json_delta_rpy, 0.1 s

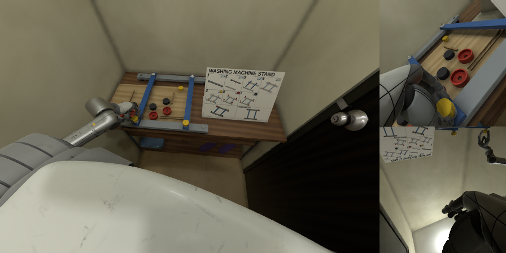R 79 -290 192, 44 -35 82, 51 85 9, 104, tips 9 -10 133, 25 112 135, 7 113 135, -11 113 131. L 409 493 83, 0 1 -100, -100 0 0, 30, tips 15 -28 134, 26 -73 135, 7 -74 135, -11 -46 61. Base. Camera 113 28 718, 49 20 -85, 38 -93 0

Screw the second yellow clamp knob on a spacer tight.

{"left": {"rotation": {"roll": 0.0, "pitch": 0.0, "yaw": 0.4}, "grip": 0.27, "thumb": {"thumb_x": -0.1, "thumb_y": 2.8, "thumb_z": 0.0}, "index": {"index_x": 0.5, "index_y": -2.2, "index_z": 0.5}, "middle": {"middle_x": 0.0, "middle_y": -2.1, "middle_z": 0.5}}}
